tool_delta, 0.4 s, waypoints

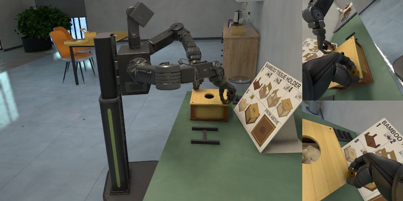R 336 483 1154, -1 100 0, 93 1 36, 16, tips 10 25 104, 21 54 105, 5 53 105, -8 33 49, -18 33 44. L 223 482 1380, 1 100 3, -11 -3 99, 17, tips 14 -26 104, 19 -57 105, 5 -54 105, -8 -34 50, -18 -33 45. Base. Camera 592, -2 37 93, 100 6 0

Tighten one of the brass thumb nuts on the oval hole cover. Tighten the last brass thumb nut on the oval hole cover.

R502501499498500587487t500500500i500500500m500500500r500500500l500500500 L500500500503500587498t500500500i500500500m500500500r500500500l500500500 B500500500
